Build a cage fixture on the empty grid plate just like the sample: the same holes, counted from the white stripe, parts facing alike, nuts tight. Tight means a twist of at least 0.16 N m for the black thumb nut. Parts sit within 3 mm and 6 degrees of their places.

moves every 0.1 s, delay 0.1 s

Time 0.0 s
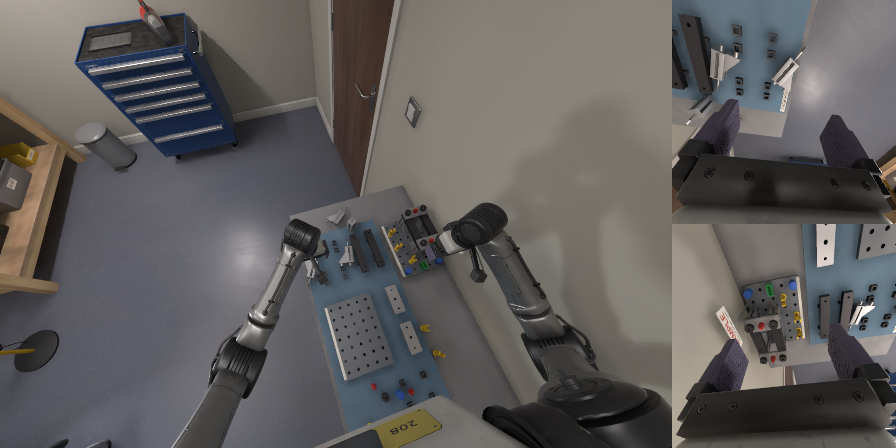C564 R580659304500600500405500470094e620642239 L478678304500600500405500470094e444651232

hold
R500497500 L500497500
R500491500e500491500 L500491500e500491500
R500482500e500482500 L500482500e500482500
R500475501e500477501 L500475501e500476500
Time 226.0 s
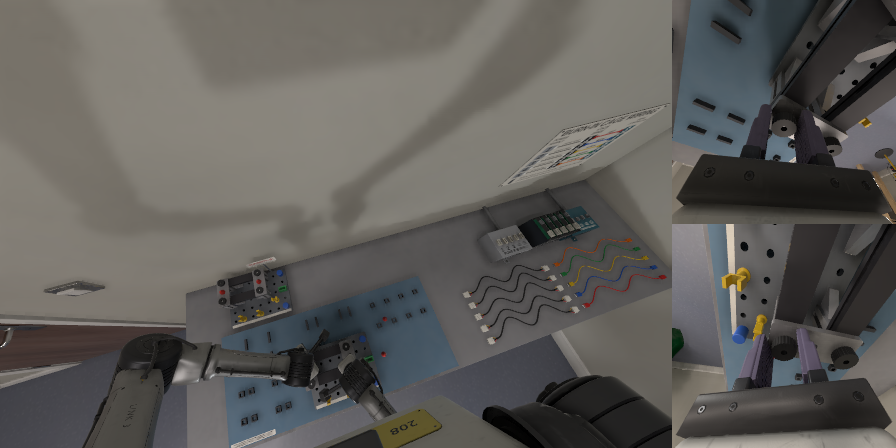C564 R508722223501600500436500577035e561645170 L469722230500600500563500422034e399635236

R500497500 L500497499
R500483500 L497486499
R501470500500499500496e505494492 L491475497500498500500
R508470503500495500500 L476475492500493500500
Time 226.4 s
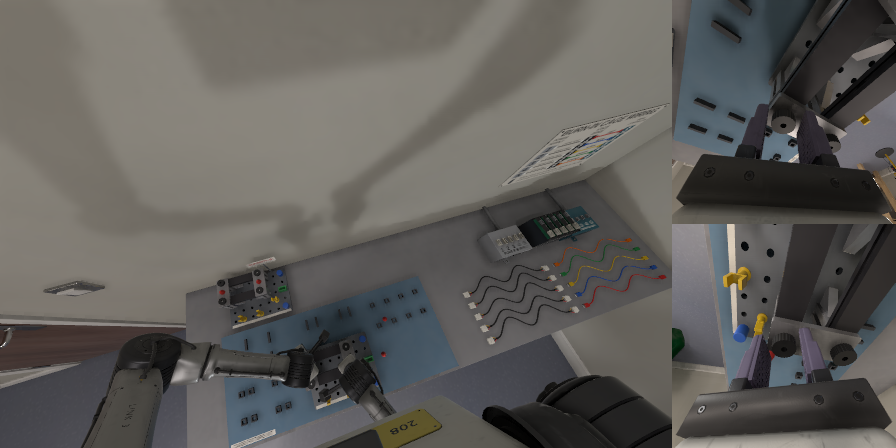C564 R508720223501600500437500577036e561644169 L469720230500600500563500422036e397634236

R518481505500489500500 L463483487500487500500
R527500507500484500500 L453492483499484500500
R532516509500481500500 L450496482499483500500
R535523511500480500500 L449498482500483500500
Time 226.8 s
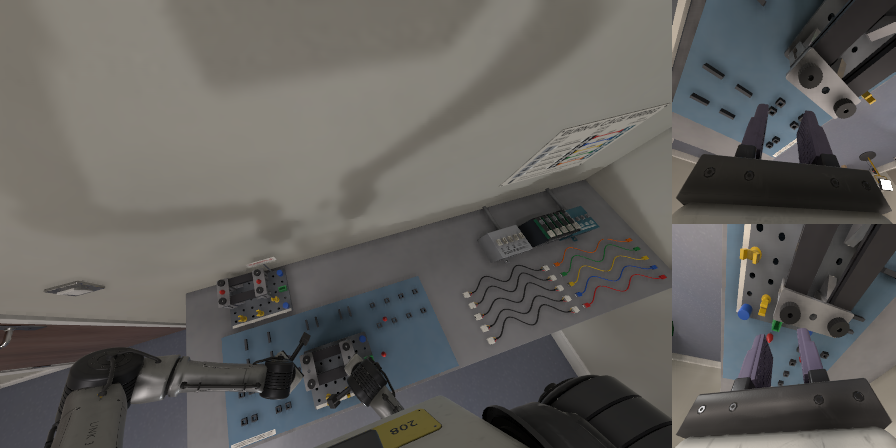C564 R513711224500600500429500570031e570643169 L458713226500600500572500431036e383627228

R535524510500480500500 L449498482500483500500
R535524510500480500500e540504528 L449499482500484500500
R534525510500480500500e539502529 L451498483500485500500e474474455
R531529508500482500500 L459498486500487500500e481479457
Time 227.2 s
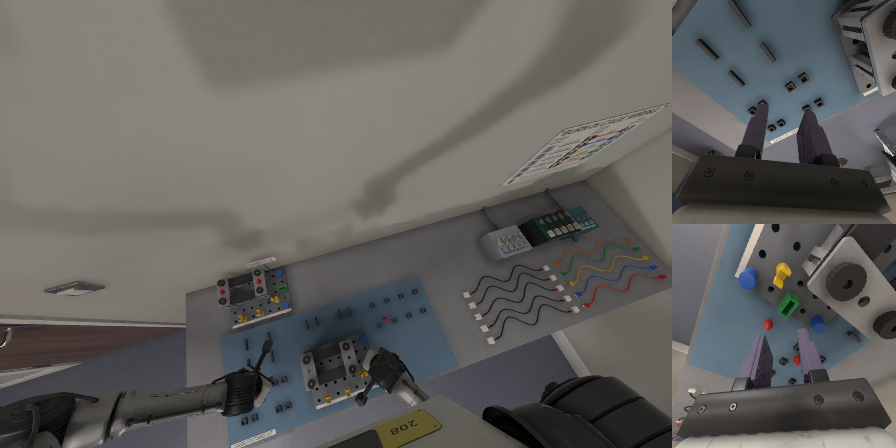C564 R529722229500600500410500544032e586646179 L434711218501600500588499453036e369616211

R525533506500485500500 L469499489500490501500e487484468
R515535504500491500500 L483500494
R506532502 L494500498500498500500
R501520500
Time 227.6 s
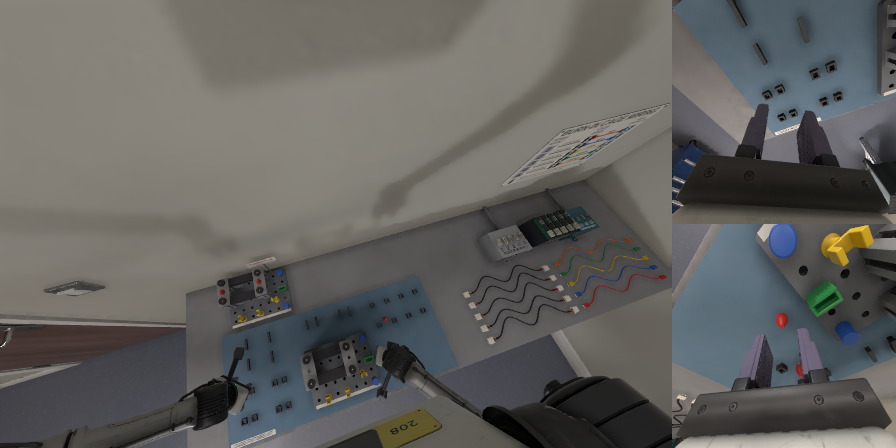C564 R539735232500600500403500524032e595648189 L421711214500600500594500466036e363609198

R500507500 L500500501500500500500
R501500500500500500500
R500500500 L501500500
R500501500
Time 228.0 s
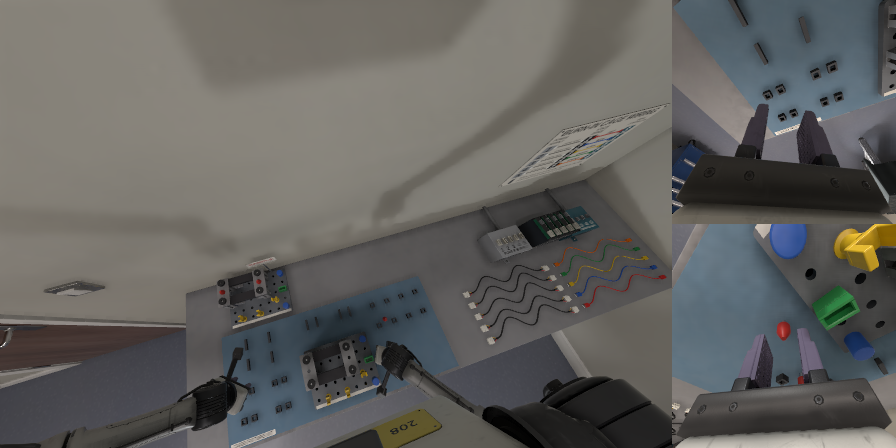C564 R539740232500600500403500524032e594649190 L421711214500600500594500466036e362609198

R500508500
R501516500
R500519500
R500517500
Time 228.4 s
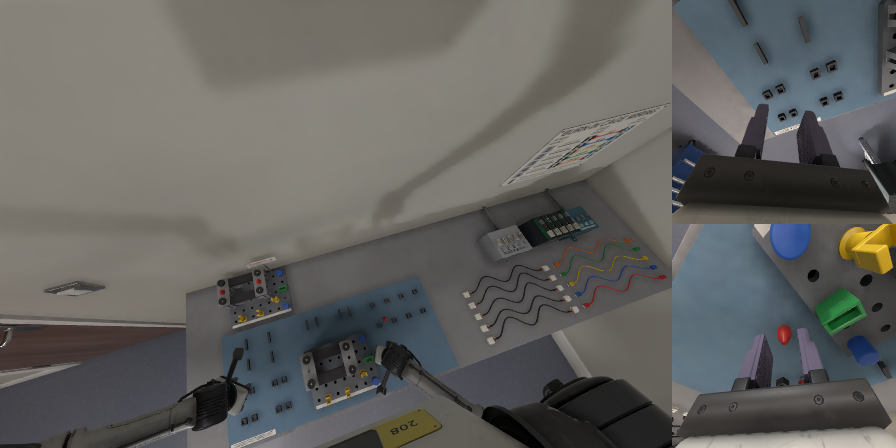C564 R540744232500600500403500524032e592650191 L421711213500600500594500466036e362609198

R500510500
hold
hold
R501500500500500500468
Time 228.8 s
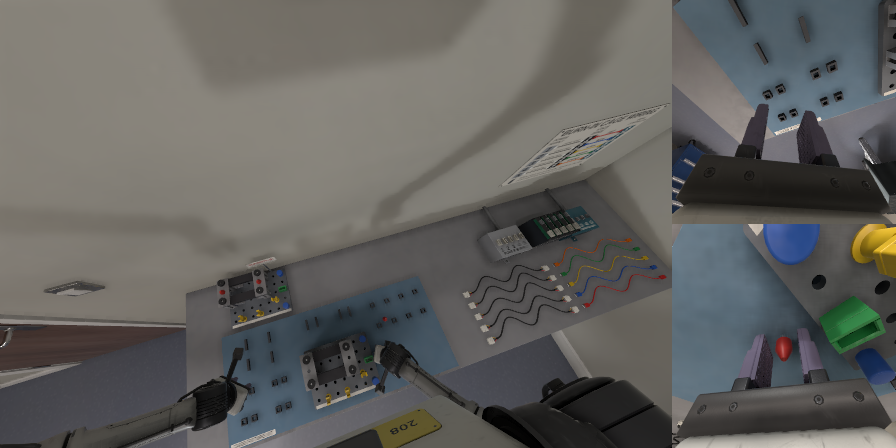C564 R540748232500600500403500524032e590651193 L421711213500600500594500466036e362609198

hold
hold
hold
hold
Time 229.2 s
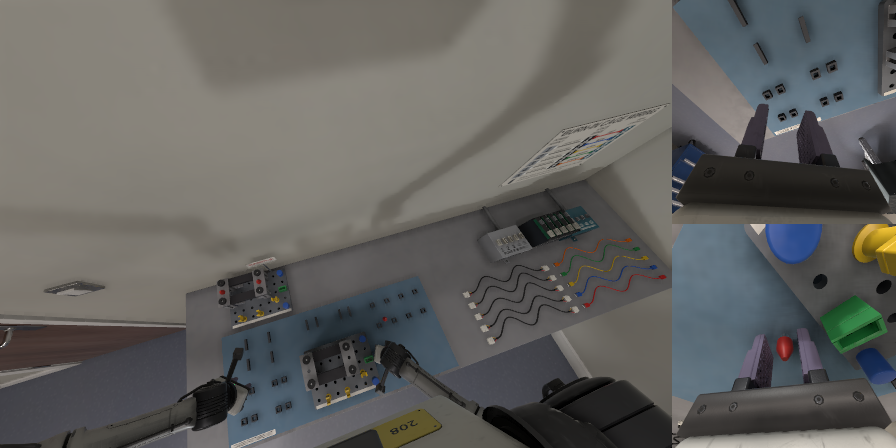C564 R540748232500600500403500524026e590651193 L421711213500600500594500466036e362609198

hold
hold
hold
R499498500
R499486500
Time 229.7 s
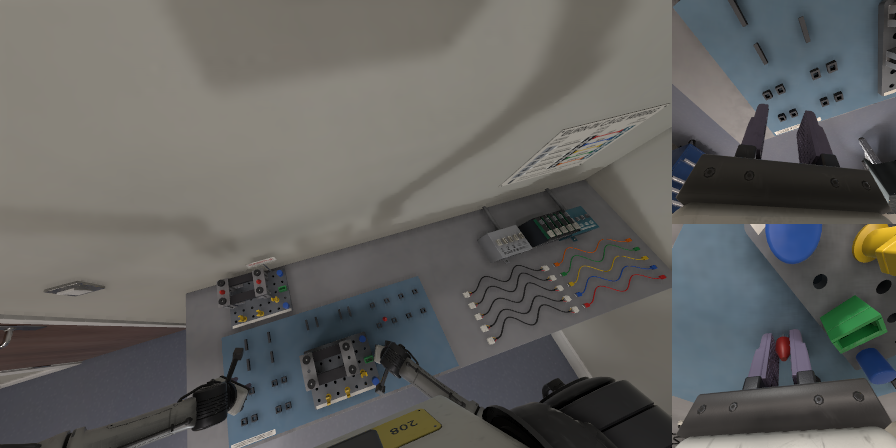C564 R540748232500600500403500524016e590651193 L421711213500600500594500466036e362609198

R498472500500499500500
R491463500500496500500
R480460500500491500500e506497498
R468462500500486500500e498503504
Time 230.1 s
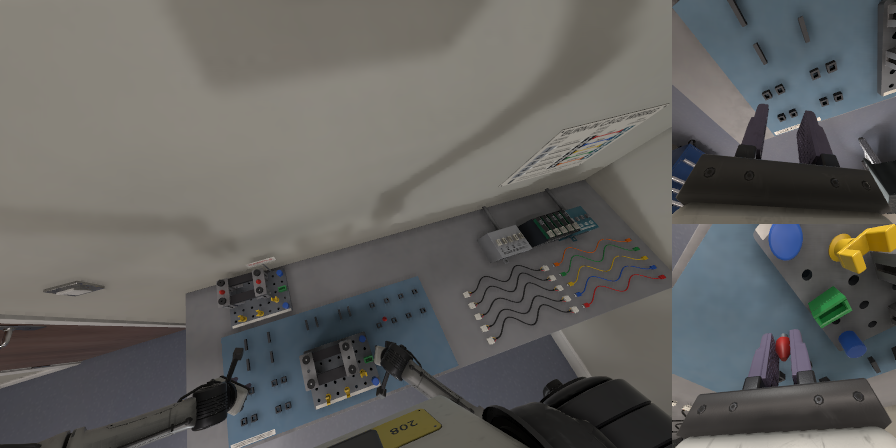C564 R537737232500600500402500520016e593649190 L421711213500600500594500466036e362609198

R461465500500483500500e489507507
R457467500500482500500e483510509
R457468499500482500500
R459469500500482500500
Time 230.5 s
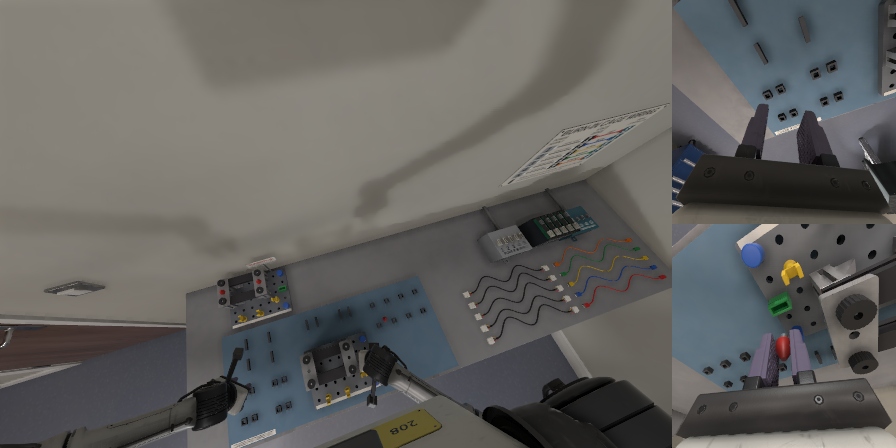C564 R521722232500600500400500496016e590651192 L421711213500600500594500466036e362609198

R460472500500483500500
R468485500500486500500
R479500499499491500500
R490512499499495500500
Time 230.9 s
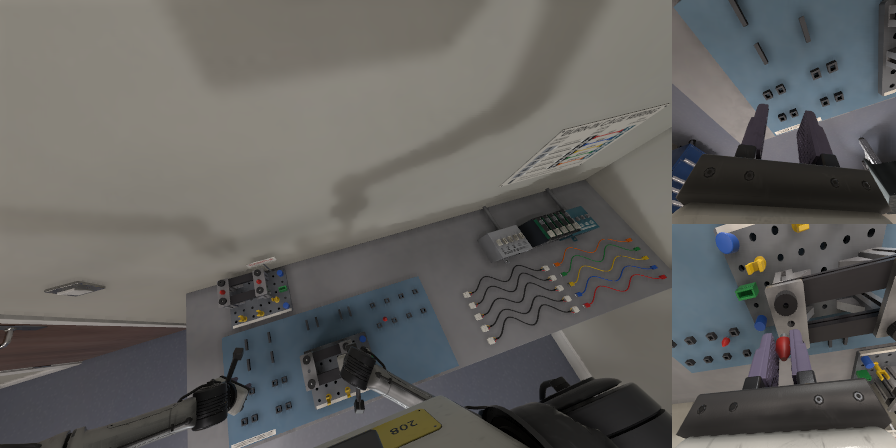C564 R507713232500600501403500474016e581656197 L421711213500600500594500466036e363609198

R495516500
R499512500
R500505500
hold
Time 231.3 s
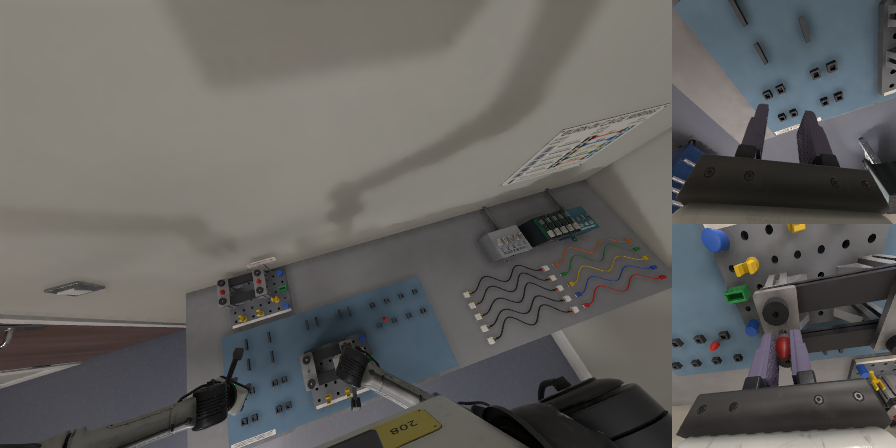C564 R505718231500600500404500472016e578657199 L421711213500600500594500466036e362609198

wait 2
R501500500
R502501500501500499500
R502502500
R500503500
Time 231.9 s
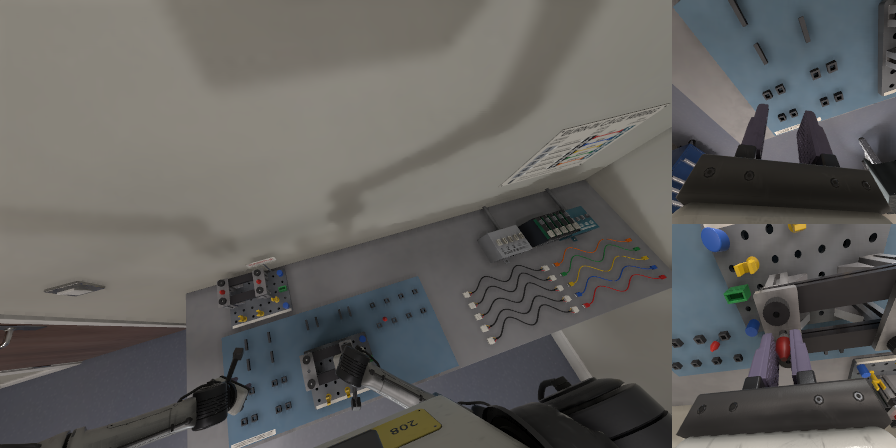C564 R505718232500600500404501472016e578657199 L421711213500600500594500466036e362609198

R500504500
R500505500
R500508500
R500510500
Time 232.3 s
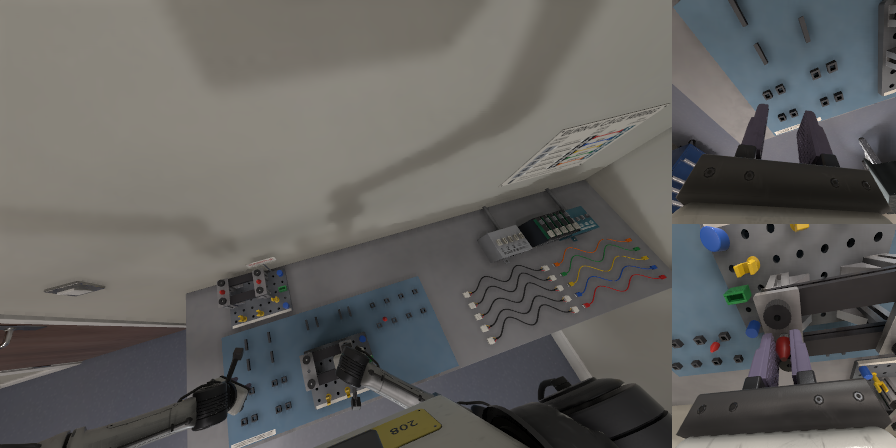C564 R505720232501600501404501472016e578657199 L421711213500600500594500466036e362609198

R500508500
hold
hold
R500501500500500500512
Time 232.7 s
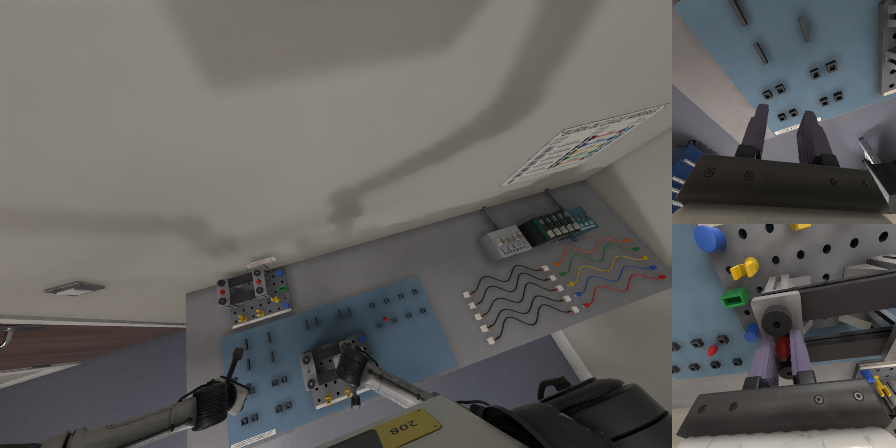C564 R505723232501600501404501472016e577657199 L421711213500600500594500466036e362609198

hold
hold
hold
R500498500
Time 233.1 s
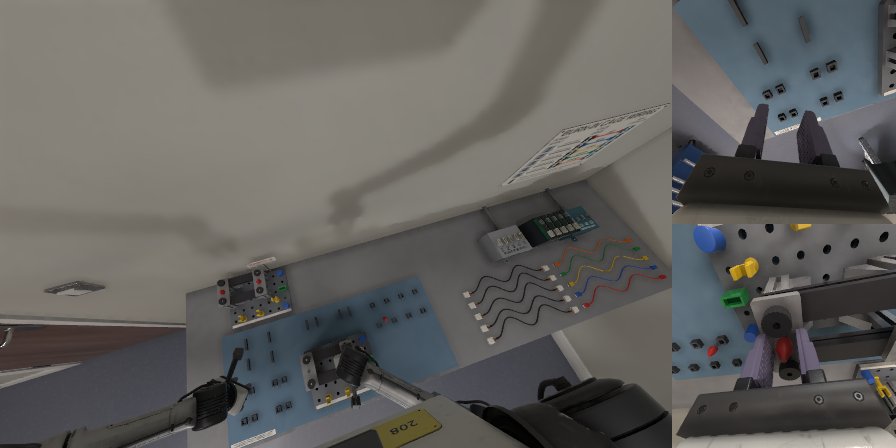C564 R505723231501600501404501472028e577657199 L421711213500600500594500466036e362609198

R500485500
R502473502500500500504e506499499
R511472509e513498504
R522482518
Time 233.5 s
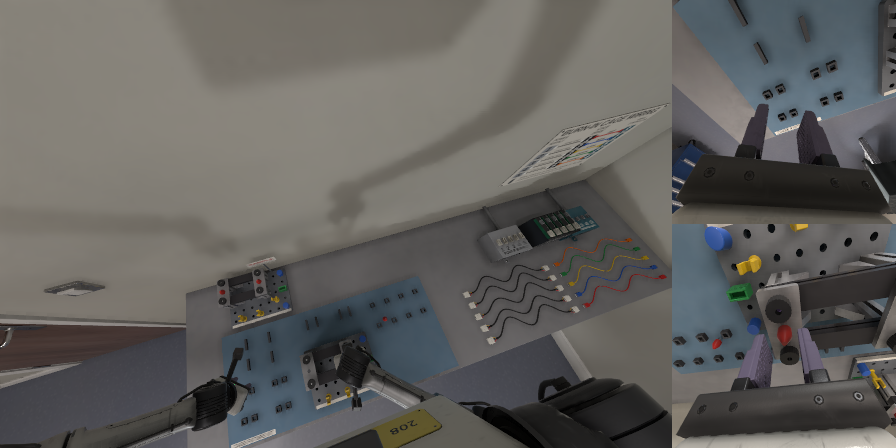C564 R506716232501600501404501472032e579657198 L421711213500600500594500466036e362609198

R531500525
R536517529
R538526531
R538527531
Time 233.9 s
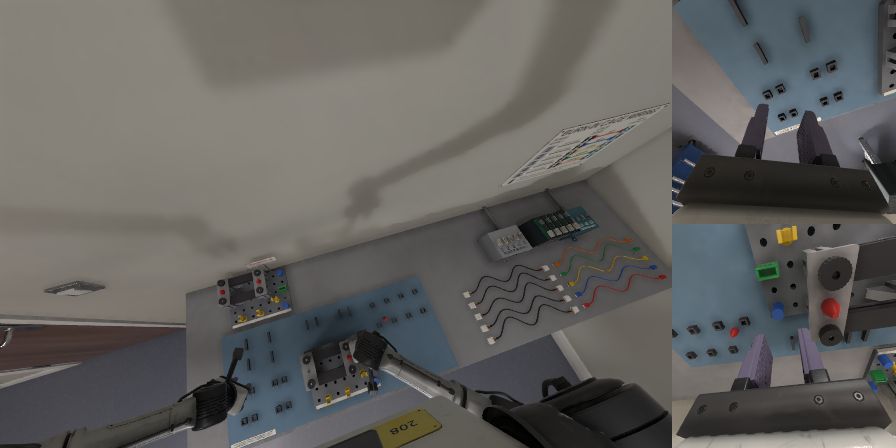C564 R519717242501600501404501472032e588655203 L421711213500600500594500466036e362609198

R537527531
R537527531
R537527530499500501500
R535527529
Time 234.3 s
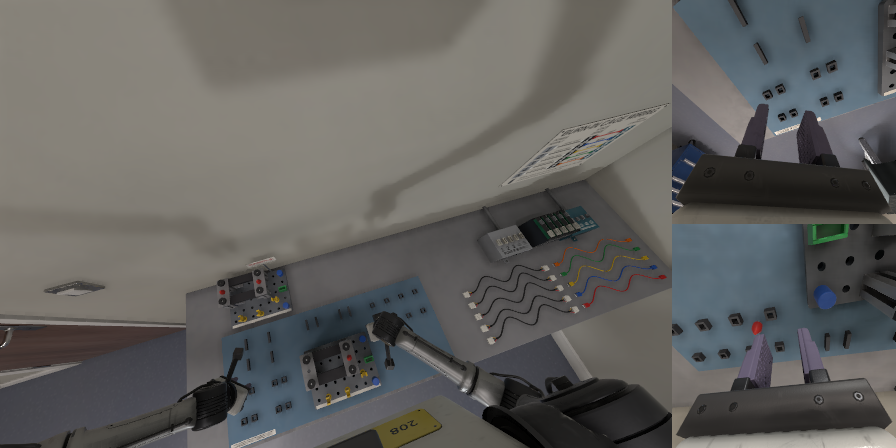C564 R534729255501600500404501472032e597654211 L421711213500600500594500466036e362609198

R525527521
R514526511
R504517503
hold
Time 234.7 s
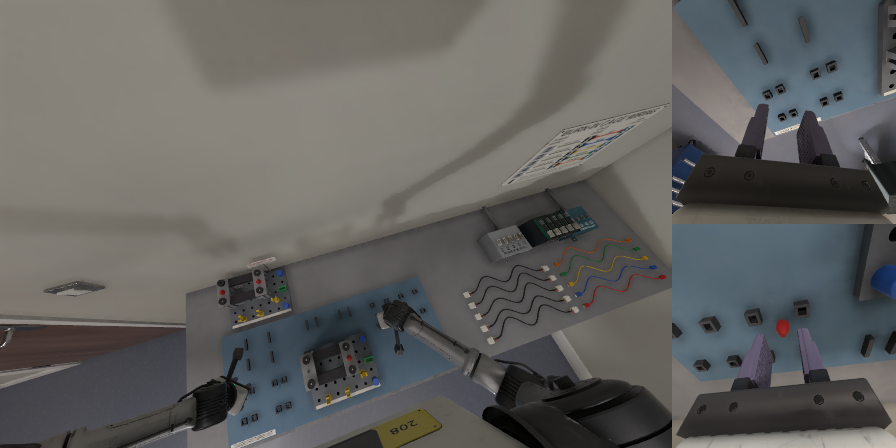C564 R544740262500600500404500472032e599653218 L421711213500600500594500466036e362609198

hold
hold
R500508500
R501516501
R500520501
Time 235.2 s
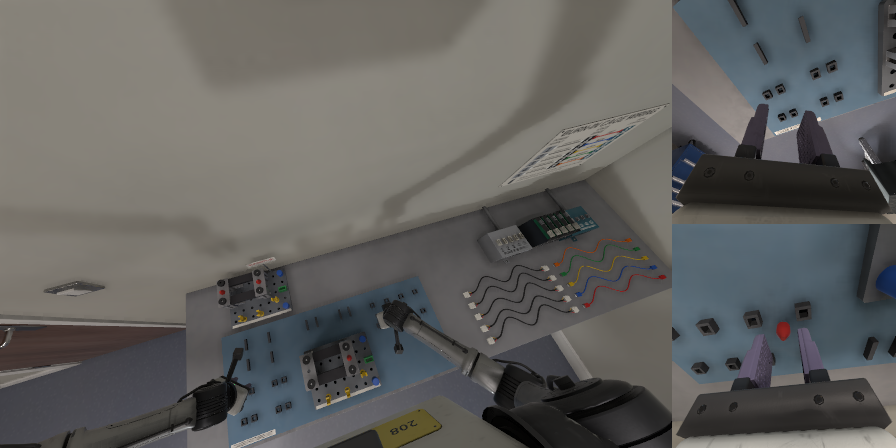C564 R544741263500600500404500472032e598654218 L421711213500600500594500466036e362609198

R500517500
R500511499
hold
hold
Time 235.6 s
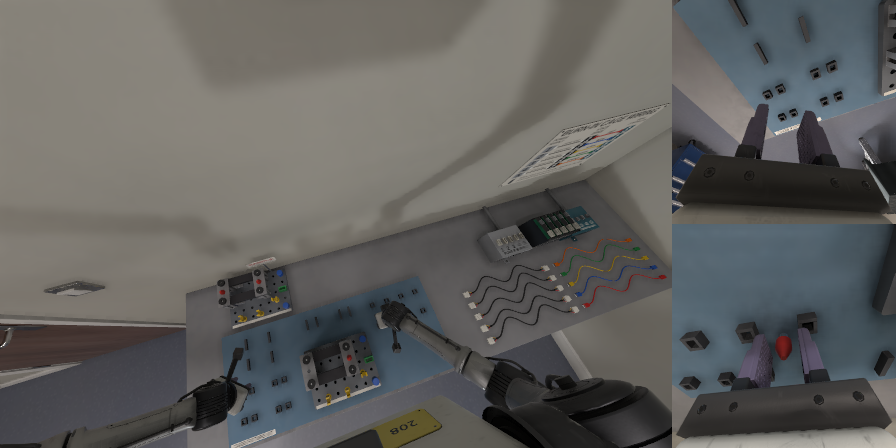C564 R544748263500600500404500472032e595656219 L421711213500600500594500466036e362609198

R500499500500500500468
hold
hold
hold
hold
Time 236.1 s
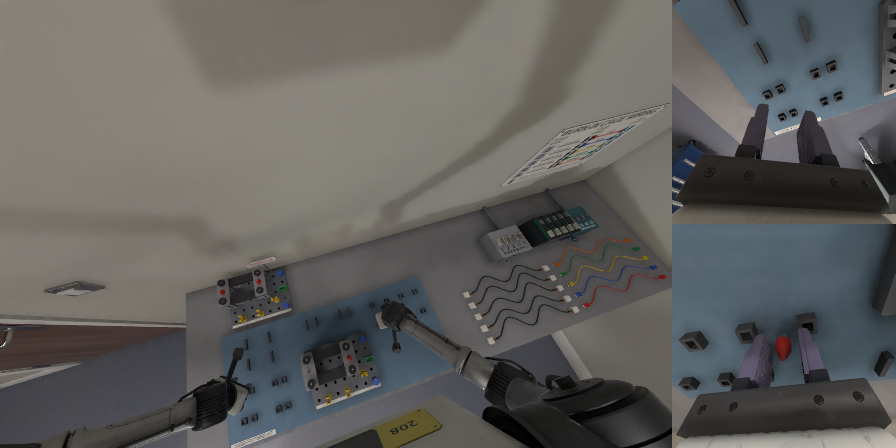C564 R544748263500600500404500472031e595656219 L421711213500600500594500466036e362609198

hold
hold
hold
R500498500
R500484500
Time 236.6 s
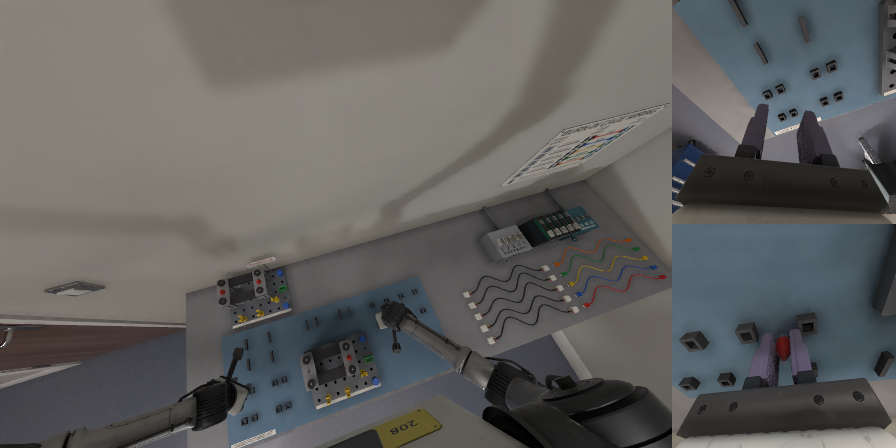C564 R544748263500600500404500472017e595655219 L421711213500600500594500466036e362609198

R500467500e518492497
R500453500e523489496
R496447498e520489495
R482453490e506496491
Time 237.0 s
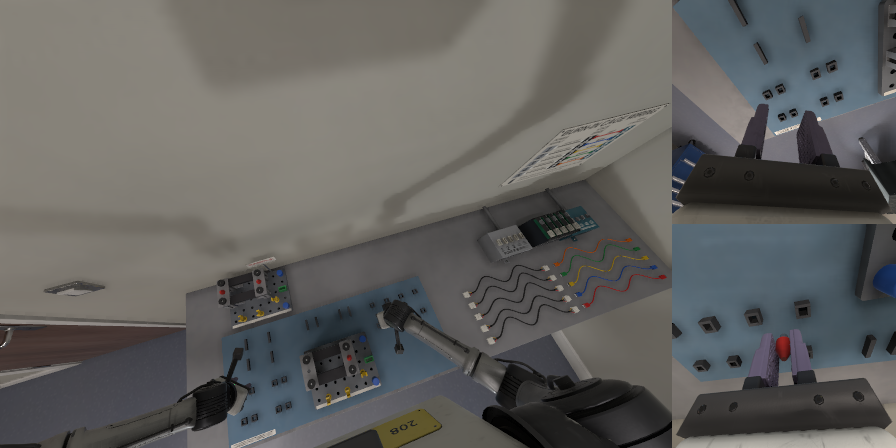C564 R544736263500600500404500472017e601653218 L421711213500600500594500466036e362609198

R467464480e489504488
R455475474e476510485
R451480472e469512485
R450483472e465512485
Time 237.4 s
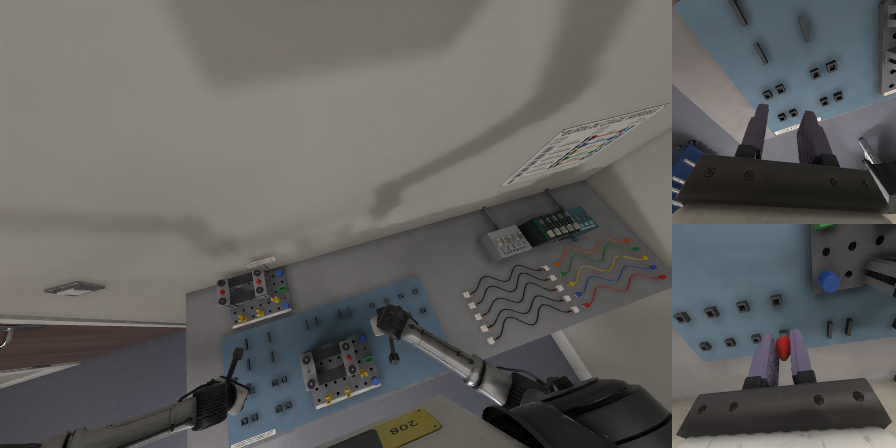C564 R532720256500600500404500472017e598653213 L421711213500600500594500466036e362609198

R450484471e463511485
R450484471e461509485
R450484471e461508486
R450484472
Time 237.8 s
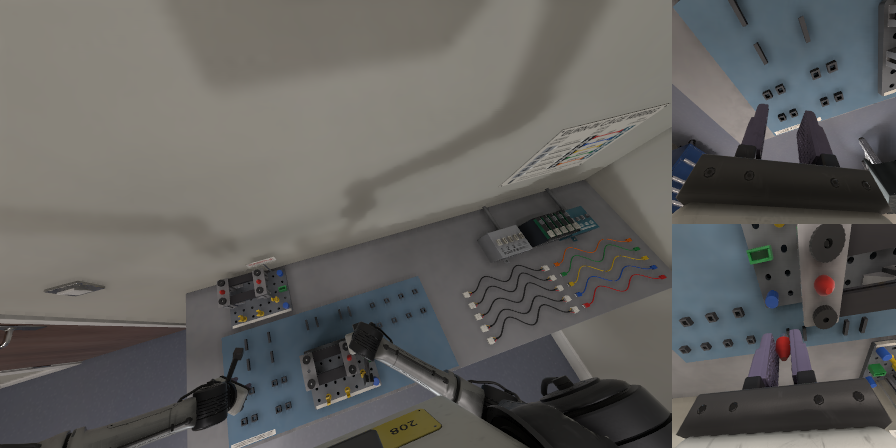C564 R511714244500600500404500472017e584658207 L421711213500600500594500466036e362609198

R451484472
R451483472
R451484472
R452486473
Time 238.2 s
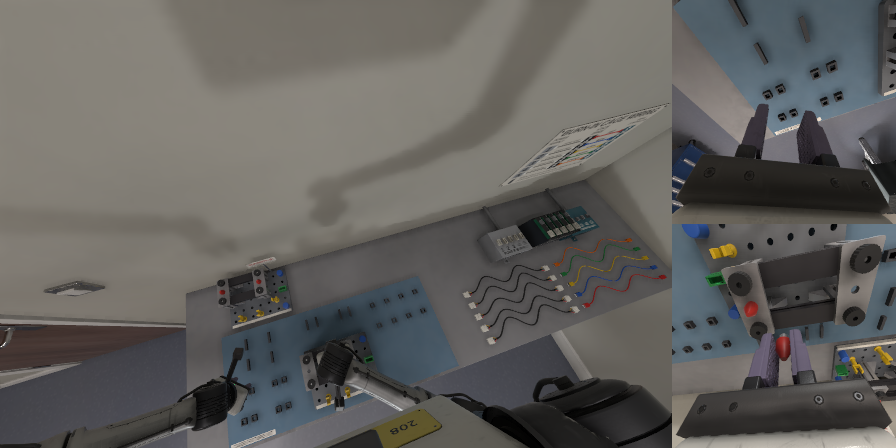C564 R491707233500600500404500472017e566659201 L421711213500600500594500466036e362609198

R456491475
R469503481
R482517489
R493526496e495501506
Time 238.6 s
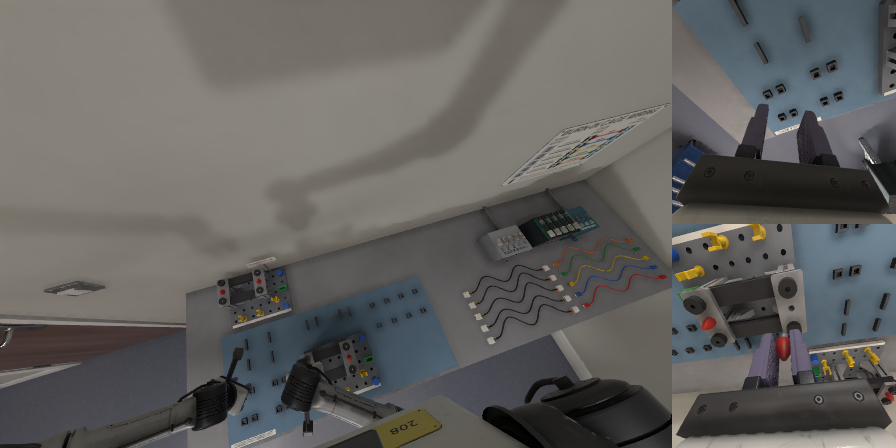C564 R473704223500600500404500472017e551658197 L420711213500600500594500466036e362609198

R498528499e499502508
R500527500
R501523500
R500514500
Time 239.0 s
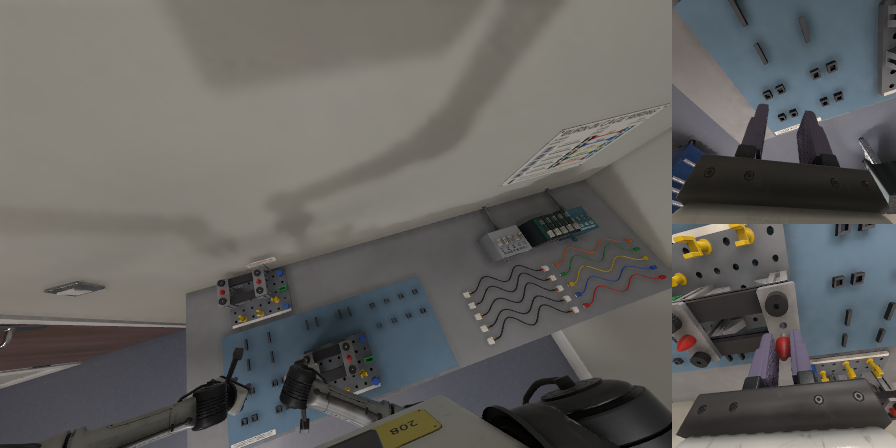C564 R471715222500600500404500472017e549659199 L421711213500600500594500466036e362609198

hold
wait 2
R501500500
hold
hold
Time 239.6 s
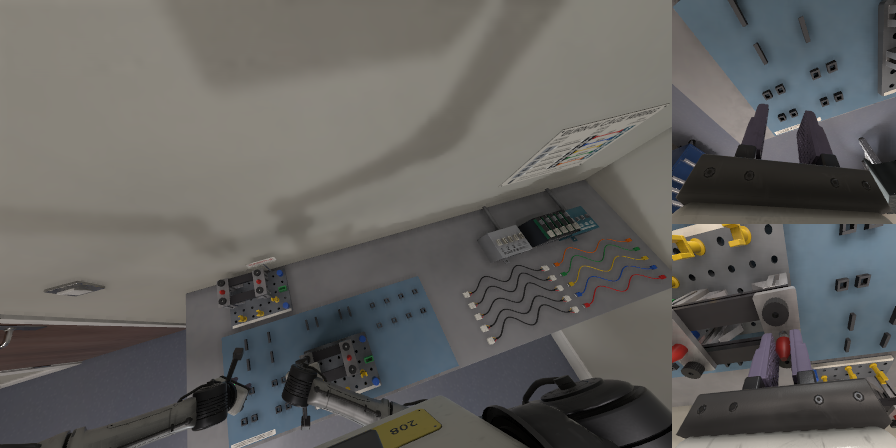C564 R471718222500600500404500472017e549659200 L421711213500600500594500466036e362609198

R501502501
R501504501
R501505501
R500506500
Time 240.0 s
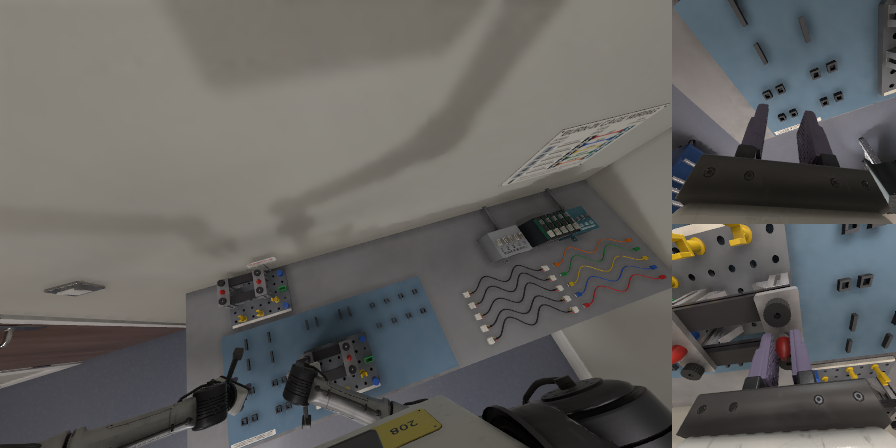C564 R472719222500600500404500472017e549659200 L421711213500600500594500466036e362609198

R500508500
R500511500
hold
R500503500
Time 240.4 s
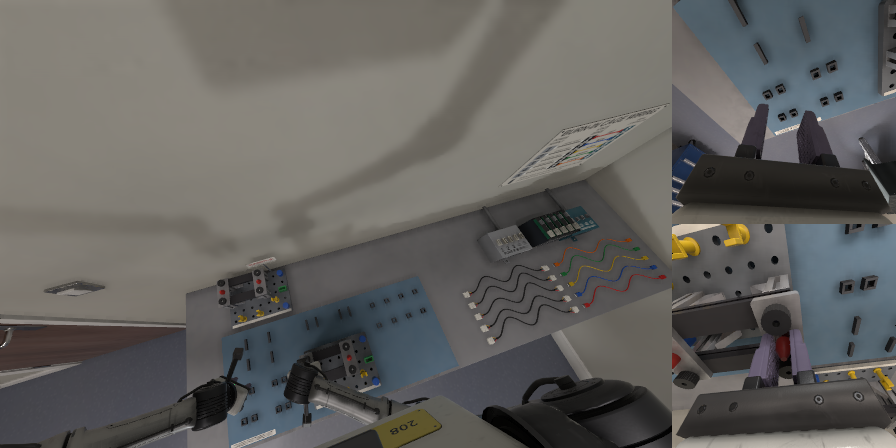C564 R471723222500600500404500472017e549659201 L421711213500600500594500466036e362609198

hold
hold
R501502500500500499511
hold
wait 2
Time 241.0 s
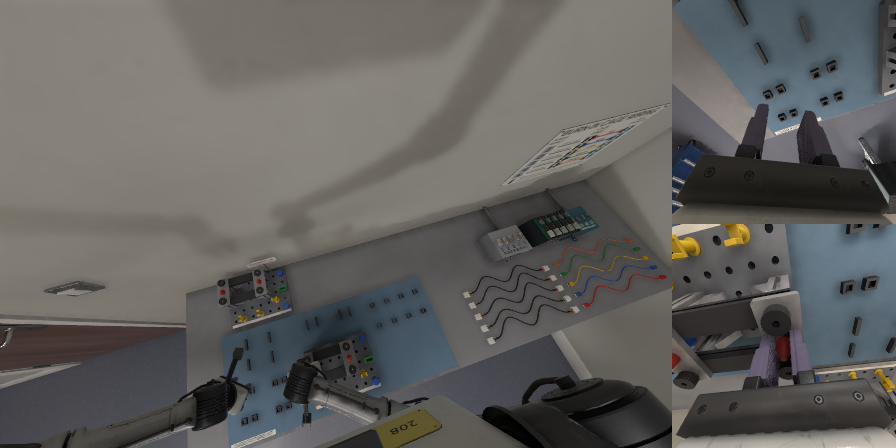C564 R472723222501600500404500472017e548659201 L421711213500600500594500466036e363609198

hold
hold
R500490501
R501475501
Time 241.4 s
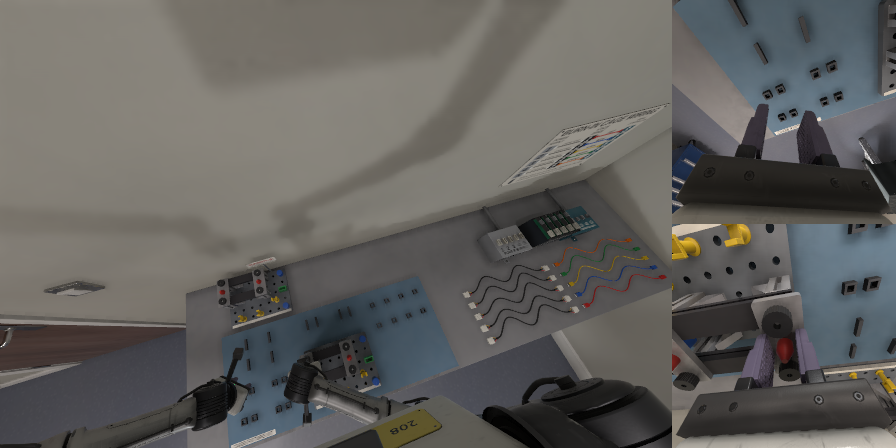C564 R472723222501600500404501472028e548659201 L421711213500600500594500466036e362609198

R512468503500497500500
R530474508500492500500e533503504
R547485514500487500500
R555494517500484500500
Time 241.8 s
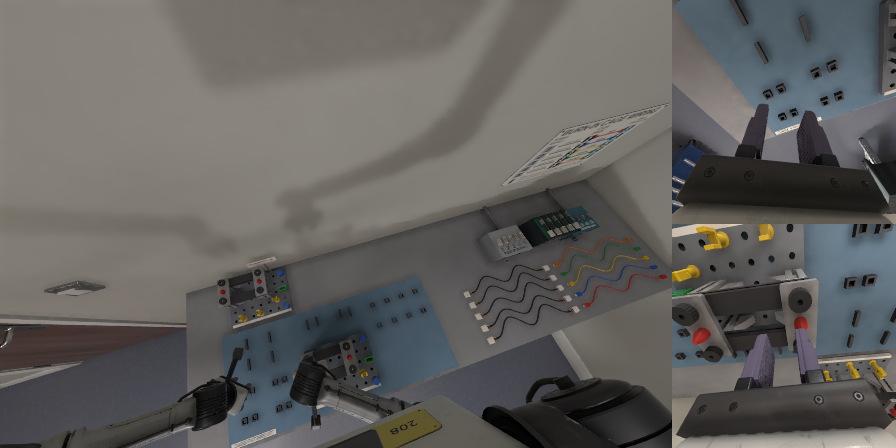C564 R480712224500600500406500465028e555659200 L421711213500600500594500466036e363609198

R557499517500483500500
R557501517500484500500
R557501518500484500500
R557500517500484499500
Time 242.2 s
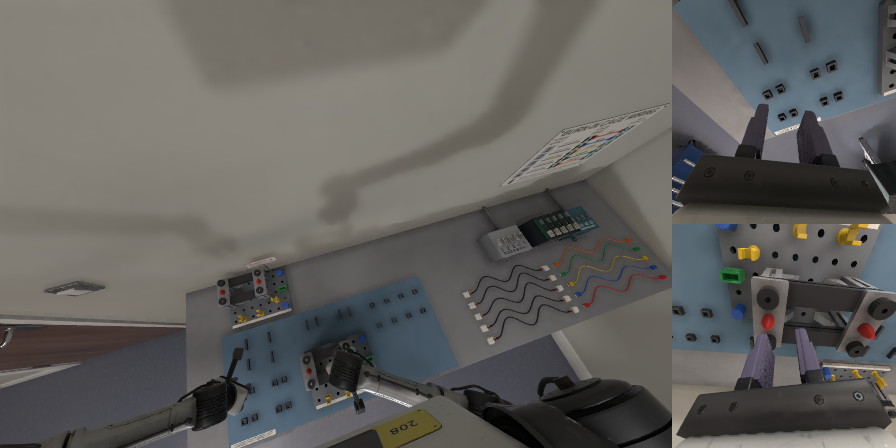C564 R503711231500600500417500444028e578659206 L421711213500600500594500466036e362609198

R557500517500484499500e557483526
R556501517500484500500
R557501518500484500500
R557501517500484500500
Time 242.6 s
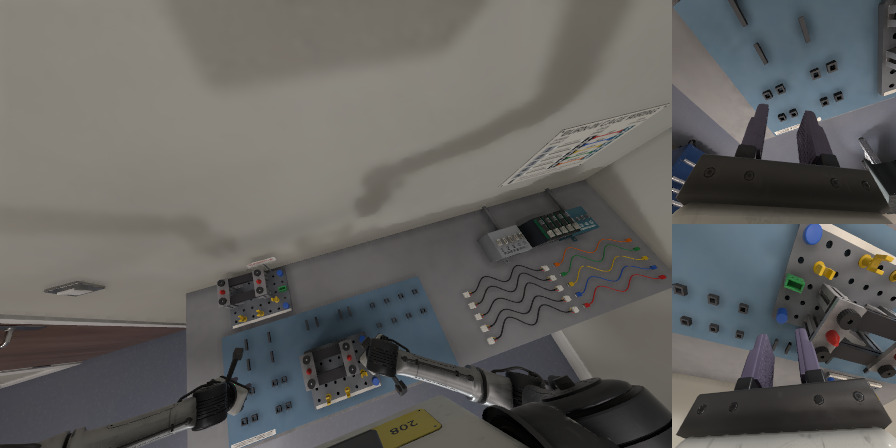C564 R526711238500600500432500426028e601652216 L421711213500600500594500466036e362609198

R556501517500484500500
R557500517500484500500
R557500517500484500500
R556500517500484500500
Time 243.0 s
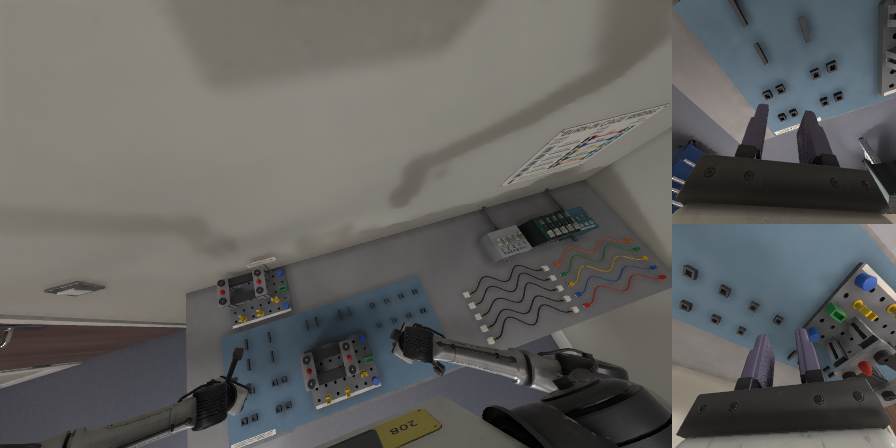C564 R550711245500600500451500413028e622638226 L421711213500600500594500466036e362609198

R550500516500486500500
R540500512500489500500
R526501507500492500500
R512501503
